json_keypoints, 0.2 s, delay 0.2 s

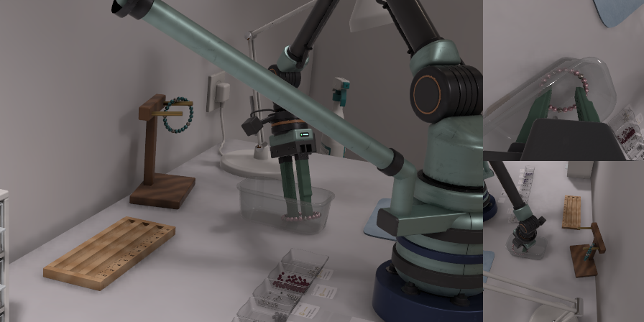R 339 31 26, -38 -3 -92, -92 -10 38, 32. Camera -782 695 483, 86 -42 -28, -42 -91 8
{"arm": {"points": [384.7, 35.0, 136.7, 362.7, 33.4, 15.9, 315.2, 28.3, 35.7]}}

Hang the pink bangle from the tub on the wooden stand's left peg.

{"arm": {"points": [343.3, 30.6, 206.6, 373.3, 36.7, 84.7, 300.1, 23.8, 88.8]}}
